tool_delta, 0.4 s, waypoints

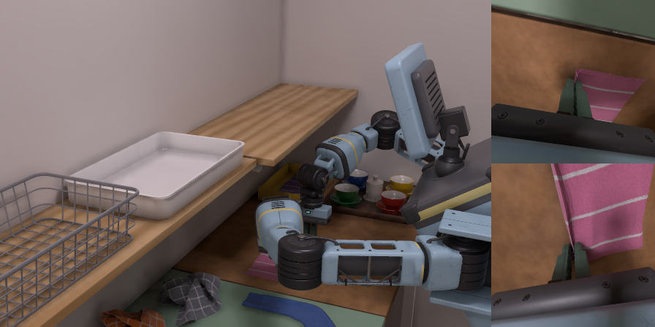R 193 827 1660, -2 100 -6, -91 1 42, 7. L 105 826 1483, 11 97 20, -89 1 45, 2. Base. Camera 842, 0 33 94, 100 0 0

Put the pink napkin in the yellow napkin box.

R499503490498500500498 L498503489498500500501 B500500500
